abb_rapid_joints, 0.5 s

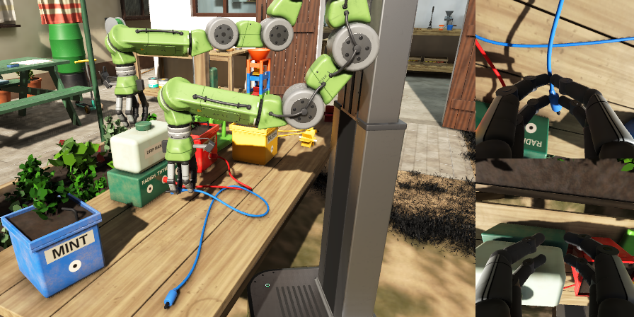R joints -6 18 61 14 42 -119 159, 598 -138 192, -6 2 -100, -38 -93 0, 26, tips 18 -21 147, 18 21 146, -18 22 146, -18 -22 146. L joints -9 -19 43 76 135 126 42, 428 143 83, -1 1 -100, 23 97 1, 0, tips 19 0 145, 18 -15 146, -18 -14 146, -18 13 146. Torso joints 788. Base. Camera 349 1048 542, -7 -92 -38, -100 8 -1
T_ROB_R: MoveAbsJ [-5.8,18.3,61.5,14.0,42.1,-119.4,158.7], vmax, fine, tool0;
T_ROB_R: g_MoveTo 26.2;
T_ROB_R: Set_thumb [18.4,-21.3,146.9];
T_ROB_R: Set_index [18.4,20.9,146.4];
T_ROB_R: Set_middle [-18.4,21.9,146.4];
T_ROB_R: Set_ring [-18.4,-21.8,146.4];
T_ROB_L: MoveAbsJ [-9.4,-19.3,43.4,76.2,135.0,125.9,41.6], vmax, fine, tool0;
T_ROB_L: g_MoveTo 0.0;
T_ROB_L: Set_thumb [18.6,0.5,145.0];
T_ROB_L: Set_index [18.4,-14.7,146.1];
T_ROB_L: Set_middle [-18.4,-13.9,146.5];
T_ROB_L: Set_ring [-18.4,13.0,145.9];
Set_torso [787.9];
Set_base [0.0,0.0,0.0];

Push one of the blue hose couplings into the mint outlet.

T_ROB_R: MoveAbsJ [-5.8,21.2,46.0,15.4,33.7,-102.5,158.2], vmax, fine, tool0;
T_ROB_R: g_MoveTo 26.4;
T_ROB_R: Set_thumb [18.4,-21.2,146.9];
T_ROB_R: Set_index [18.4,21.2,146.4];
T_ROB_R: Set_middle [-18.4,21.5,146.2];
T_ROB_R: Set_ring [-18.4,-22.4,146.3];
T_ROB_L: MoveAbsJ [-28.9,-12.7,43.6,68.6,136.4,124.5,33.7], vmax, fine, tool0;
T_ROB_L: Set_thumb [18.2,-23.0,129.5];
T_ROB_L: Set_index [18.4,21.1,124.8];
T_ROB_L: Set_middle [-18.4,24.9,122.9];
T_ROB_L: Set_ring [-18.4,-23.4,122.9];
Set_torso [786.9];
Set_base [0.1,0.1,0.0];
